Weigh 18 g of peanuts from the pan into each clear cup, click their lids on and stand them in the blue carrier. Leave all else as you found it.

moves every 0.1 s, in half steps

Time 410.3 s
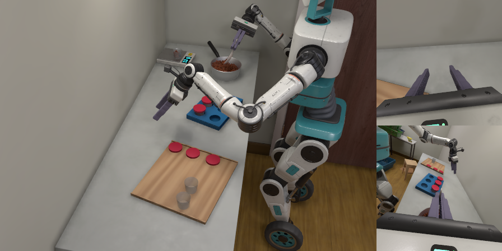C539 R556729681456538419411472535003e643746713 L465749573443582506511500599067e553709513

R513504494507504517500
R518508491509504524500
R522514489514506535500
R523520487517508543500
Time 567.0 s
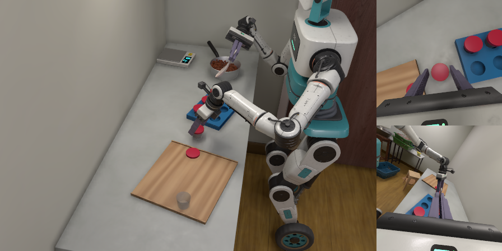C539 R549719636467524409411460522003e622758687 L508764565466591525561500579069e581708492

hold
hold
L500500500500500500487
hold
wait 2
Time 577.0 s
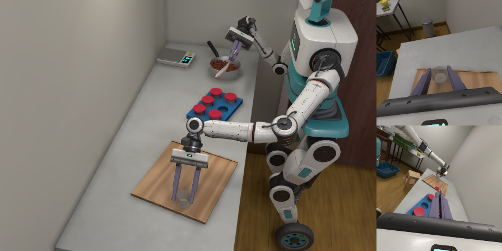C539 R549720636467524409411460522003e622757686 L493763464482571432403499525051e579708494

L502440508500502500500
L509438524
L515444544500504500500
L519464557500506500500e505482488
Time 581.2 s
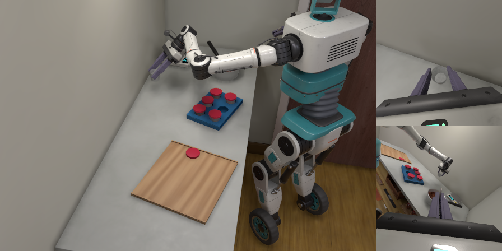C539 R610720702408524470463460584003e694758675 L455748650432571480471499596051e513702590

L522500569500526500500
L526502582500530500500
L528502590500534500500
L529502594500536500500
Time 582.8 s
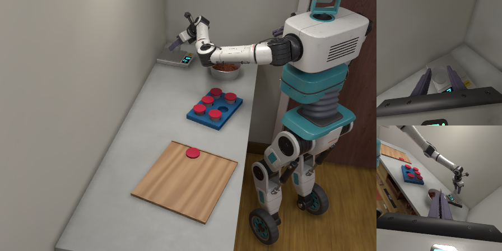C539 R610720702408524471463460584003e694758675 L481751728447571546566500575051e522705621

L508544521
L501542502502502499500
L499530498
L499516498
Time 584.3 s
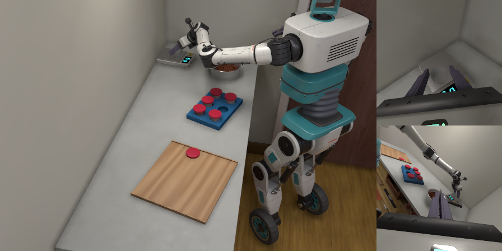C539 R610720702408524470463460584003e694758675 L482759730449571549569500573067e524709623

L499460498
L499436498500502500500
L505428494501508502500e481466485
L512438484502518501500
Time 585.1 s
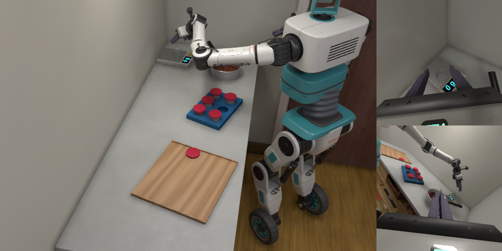C539 R610720702408524470463460584003e694758675 L487739723464567565587500549067e515701606

L522482469504536501500
L524480468504536501500
L524480468505534503500
L521484471505532503500
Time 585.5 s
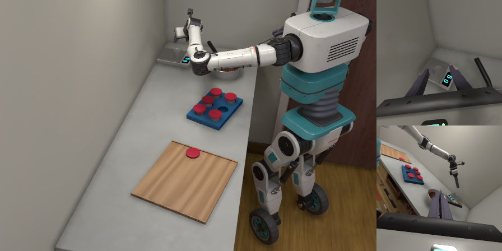C539 R610719702408524470463460584003e694758675 L492734716481564574597500525067e512699592

L516486477502526501500
L510490485502518501500
L506494492
L503498497500502500500
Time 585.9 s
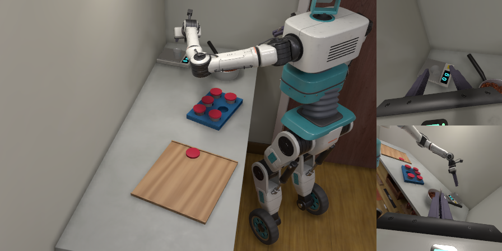C539 R610720702408524470463460584003e694758675 L494732713488563577599501514067e512698586

L502500499
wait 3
B500500501
B500500507
B500500518
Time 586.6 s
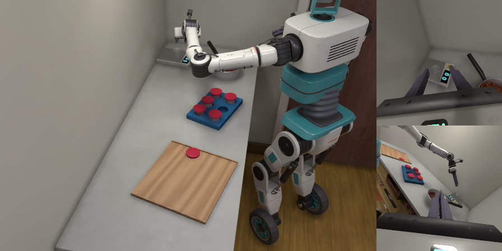C539 R609720702408524470462460584003e693758675 L494732711488563577599501515067e512698585

B500500531
R498500499 L497500497 B500500544
B500500554
B500500563
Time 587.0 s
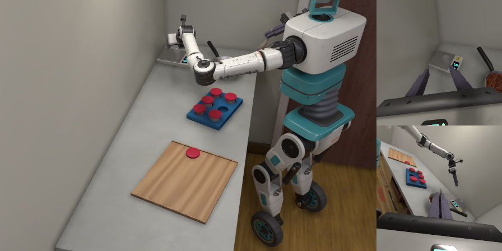C539 R597720697412524458452460578003e684758681 L482732691478563575596501527067e516698568

L499502498 B500500569
B500500573
B500500574
B500500573
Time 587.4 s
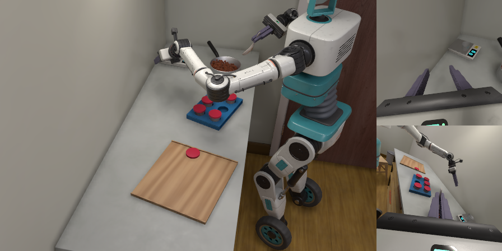C539 R579720684424524440436460566003e668758687 L467733653463563568588501548067e528698541

R500500500 B500500570
B500500565
B500500557
B500500547
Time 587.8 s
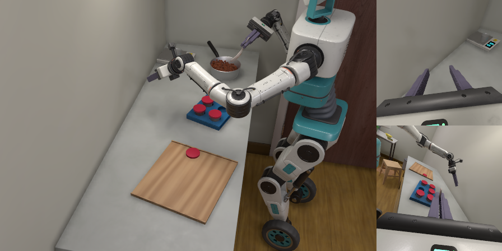C539 R565720668437524426424460552003e651758690 L462733616450563560577501564067e544698518

L501500502 B500500536
B500500524
R501500502 L499500504 B500500511
R503500503
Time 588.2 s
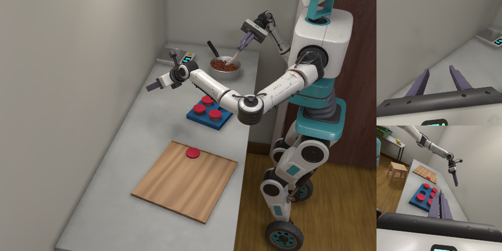C539 R561720662443524421420460545003e645758690 L462733602445563555571500570067e551698511

hold
R500500500 L500500500
hold
hold
hold
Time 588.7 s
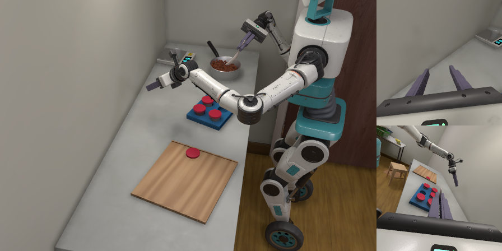C539 R561720662443524421420460546003e645758690 L462733602445563555571501570067e551698511

R503500512500502500500
R505500526500506500500
R509502545500512500500
R511504559499512498500
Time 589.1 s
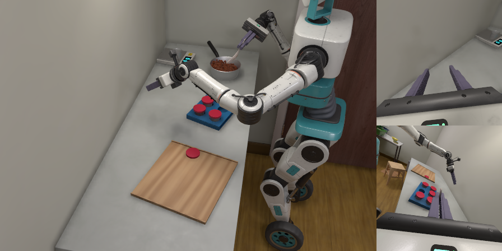C539 R562720668439524424423460549003e648758692 L462733602445563555571501570067e551698511

R512518555496498493500e521490536
R511536538493484490500e518484547
R506550521493482490500e513490532
R504558505495484491500e517492522
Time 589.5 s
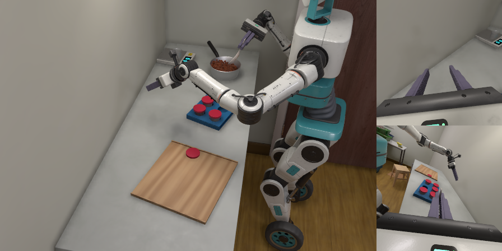C539 R564727677446524419417467545003e651755699 L462733602445563555571501570067e551698511

R502562499e529494514
R498560501e529500500
R493550504502500501500e516504489
R489538505503500503500e502504491
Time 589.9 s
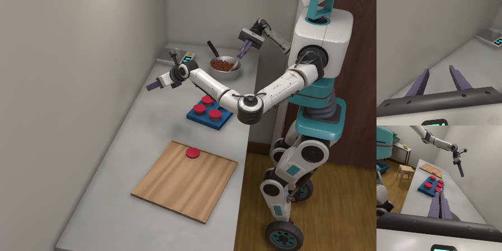C539 R564739677450525417415469542003e656755700 L462733602445563555571501570067e551698511

R483524507505500509500
R478514511508500512500
R475512514508502514500
R475512514508502514500
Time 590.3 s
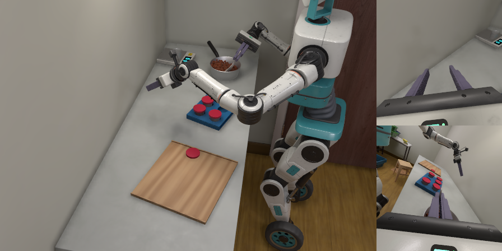C539 R559743679448524418418460540003e654755699 L462733602445563555571501570067e551698511

R476512511506500515500
R476512511507500517500
R483512507509500518500
R494512502509500518500
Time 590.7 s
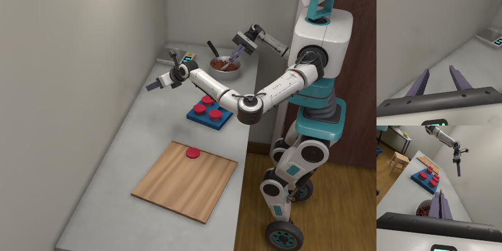C539 R555746681446522419423448537003e652755699 L462733602445563555571501570067e551698511

R511518495511500524500
R522520491515502531500
R520504490514502525500e526512469
R513482494509500516500
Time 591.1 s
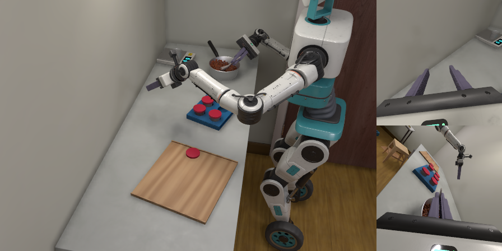C539 R558749680441519422435431532003e658758693 L462733602445563555571501570067e551698511

R507460496
R506448498501498504500
R512460497505498511500
R519482492511500522500
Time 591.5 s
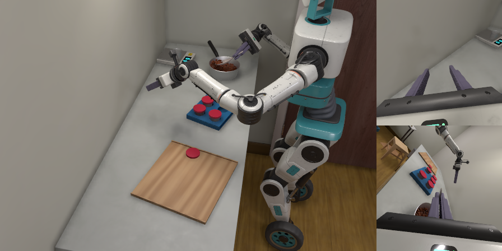C539 R560740679440518422440426529003e658757694 L462733602445563555571501570067e551698511

R526508490514500535500
R531526491520500546500e536512446
R527534494523500550500e529510444
R522534496524500545500e522506454
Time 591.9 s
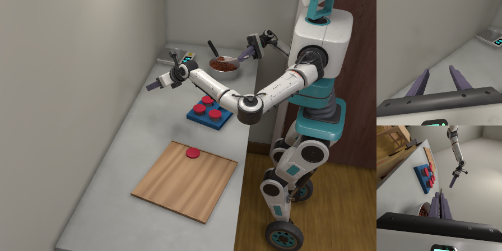C539 R566744678436509424467407517003e666760684 L462733602445563555571501570067e551698511

R514530498521500538500
R508524498517500530500
R504516499511498522500
R502510501506498513500
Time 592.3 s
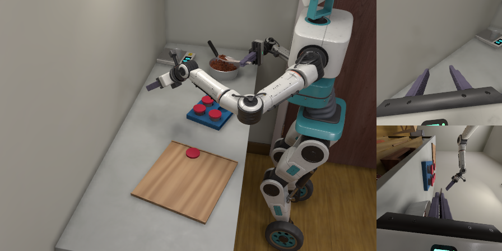C539 R568750677434503425490401505003e668760679 L462733602445563555571501570067e551698511

R501504502504500505500
hold
hold
hold
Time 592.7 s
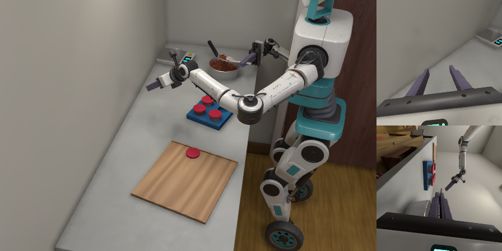C539 R568750677434502425492400504003e668760678 L462733602445563555571501570067e551698511

hold
hold
R490494501500502500500
R480488504498506499500
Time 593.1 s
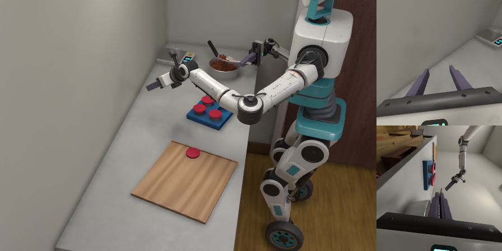C539 R567750677434502425492400504003e667760678 L462733602445563555571501570067e551698511

R464478506496510495500
R446468509494514493500
R429458514491518492500e454504499
R416454518491520490500e443502498
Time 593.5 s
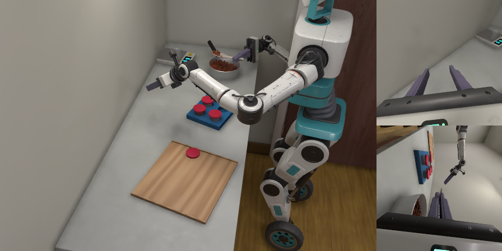C539 R556743680427502432488401510003e661761679 L462733602445563555571501570067e551698511

R408456519491522490500e440500501
R404464520491524490500e441498498
R401476525491526490500e440496495
R402488527491526490500e440492493
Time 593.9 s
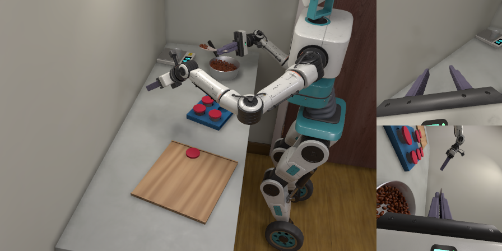C539 R535735684417504445483403519003e647760679 L462733602445563555571501570067e551698511

R402500527488524489500e439490491
R400508527488524489500e439486491
R398510530490526488500e436482489
R400510529490524488500e436478489
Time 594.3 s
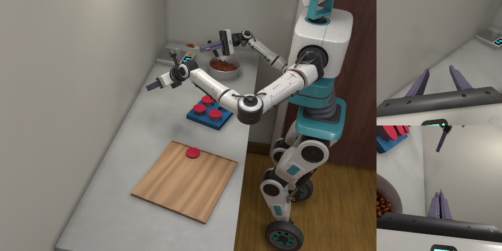C539 R513735690409507460479407530003e633757678 L462733602445563555571501570067e551698511

R405510532490524488500e436476494
R413508532485522486500e437472498
R438500529476514482500e443470504
R462492528467506478500
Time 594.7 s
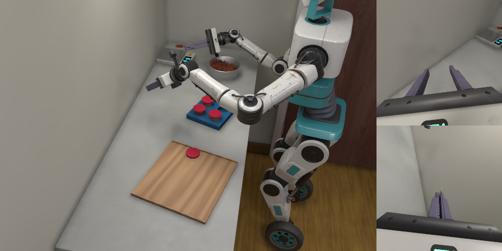C539 R495736696405513471475414545003e619751678 L462733602445563555571501570067e551698511

R479488527462502478500
R484484530462502478500
R485482527462500478500
R485480527465500479500
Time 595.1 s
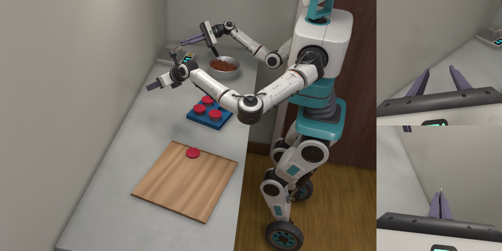C539 R490732702408520467463436567003e610744683 L462733602445563555571501570067e551698511

R486478529470500482500
R485478527470500484500
R485480527472502483500
R486482529473502485500
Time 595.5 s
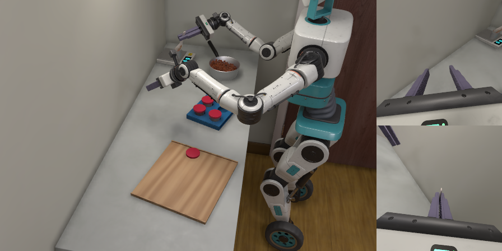C539 R487728709411524462456459580003e604736690 L462733602445563555571501570067e551698511

R486482529473500485500
R484484530473500485500
R482486530473500485500
R484488532473500485500
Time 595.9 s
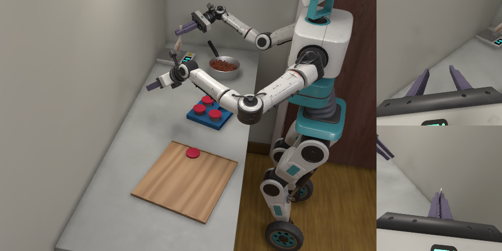C539 R483724715413525457452483586003e598725698 L462733602445563555571501570067e551698511

R487492527477500486500
R490496522482502489500
R492496515488502493500
R494498508493500496500
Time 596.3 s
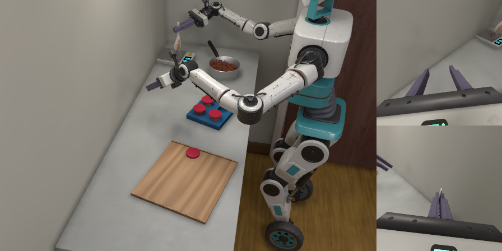C539 R481723720415526453451500587003e596715704 L462733602445563555571501570067e551698511

hold
R501500502
hold
hold
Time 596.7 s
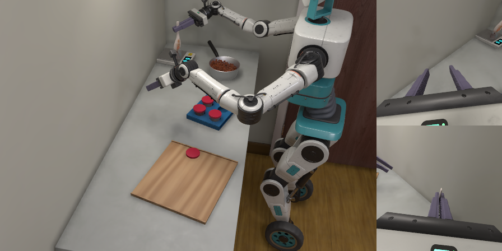C539 R481723720416526453451501587003e596713705 L462733602445563555571501570067e551698511

hold
R501490496505500503500
R507478488510500505500
R522464475515498508500e505542467
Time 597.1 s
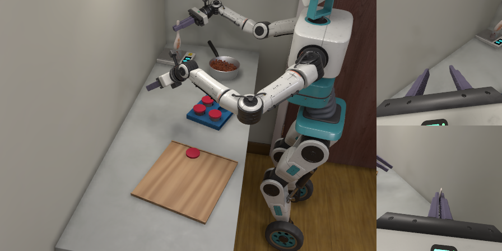C539 R481721719415526454451497587003e596716704 L462733602445563555571501570067e551698511

R539458462518496511500e511556459
R569472451516490512500e526570461
R598492442512484511500e539578464
R612504440509482510500e548574465
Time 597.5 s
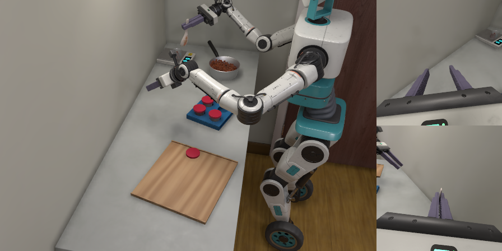C539 R496715709416525452448482583003e601731695 L462733602445563555572501570067e551698511

R614506440509480508500e550564471
R613508438508480506500e549556475
R612508440506480507500e555552480
R612508442507480508500e570550498
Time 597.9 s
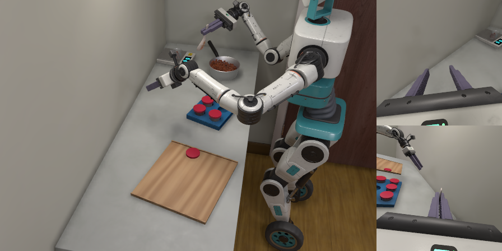C539 R521716696421524444439474575003e613745688 L462733602445563555572501570067e551698511

R615510445509480508500e588548516
R615510444509478508500e602542527
R613510444506478507500e598534521
R609510453502480501500e596524522
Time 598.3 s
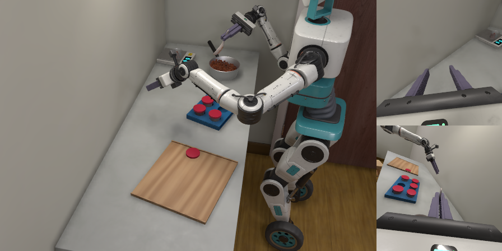C539 R546718685428524435431466564003e634754691 L462733602445563555572501570067e551698511

R599512467499482496500e592512529
R570514496487486483500e567498545
R538518524477492471500e535488548
R514524540474496468500e525480551
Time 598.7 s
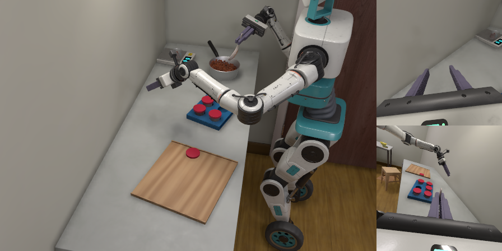C539 R561721682436525428423475560003e648755699 L462733602445563555571501570067e551698511

R501532539477498471500e523482543
R497550526487500483500e520496513
R497562511496502493500e519508486
R497560503
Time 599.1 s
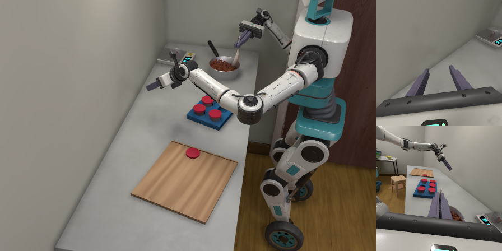C539 R561732689441526423420497560003e653754703 L462733602445563555571501570067e551698511

R496548501502500501500
R499532496509500510500
R500520492516500518500
R501516489519500524500
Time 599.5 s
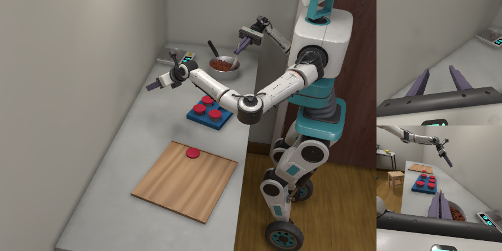C539 R561739688440526425421491560003e656755699 L462733602445563555571501570067e551698511

R501514489520500527500
R502518491520500527500e517512464
R498518492520500525500e511512466
R489516497517500522500
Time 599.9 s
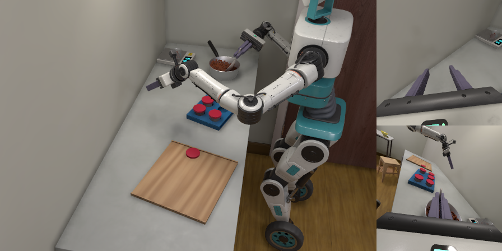C539 R561743686434524429426463556003e660758692 L462733602445563555571501570067e551698511

R478514504513500517500
R473512508510500514500
R471508508507500510500
R475490507
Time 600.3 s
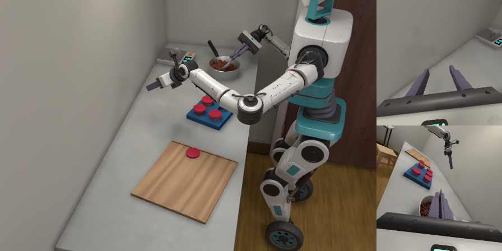C539 R555746687432522430431451552003e657758691 L462733602445563555571501570067e551698511

R483472505502502501500
R496456499
R506446492501500502500
R513462488505500509500
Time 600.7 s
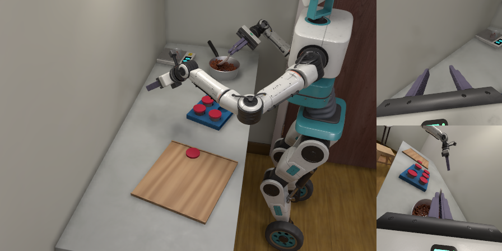C539 R554737687431523431431449552003e654757695 L462733602445563555571501570067e551698511

R518486482513500517500e516508477
R524506476521500529500e531514456
R530518473528498538500e545514441
R530530473531498543500e551512431
